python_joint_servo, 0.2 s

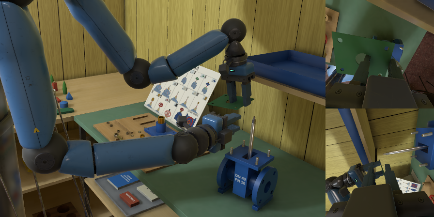R joints -15 -1 93 87 -32 4, 572 39 1076, 68 73 0, 0 0 -100, 25. L joints -3 29 94 0 -113 48, 613 189 1088, 18 -1 -98, 70 -70 13, 43. Torso joints 800. Base. Camera 373 -938 1497, 0 93 -37, 100 1 2
right.servo_j([-0.263, -0.011, 1.620, 1.515, -0.559, 0.063])
right.gripper.move(0.025)
left.servo_j([-0.052, 0.505, 1.646, -0.003, -1.970, 0.838])
left.gripper.move(0.043)
torso.move(0.800)
base.move(0.000, 0.000, 0.000)

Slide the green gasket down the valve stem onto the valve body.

right.servo_j([-0.262, -0.011, 1.619, 1.516, -0.561, 0.063])
left.servo_j([-0.134, 0.644, 1.433, 0.000, -1.960, 0.941])
left.gripper.move(0.037)
